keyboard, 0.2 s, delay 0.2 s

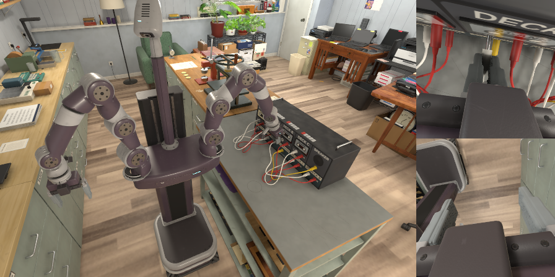R -524 704 518, 0 100 0, -92 0 -39, 94. L 391 770 966, 37 91 18, 43 1 -90, 12. Base. Camera 889, 0 62 79, 100 0 0

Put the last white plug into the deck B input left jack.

R> a1 f1 L> d10 r1 w5 x12
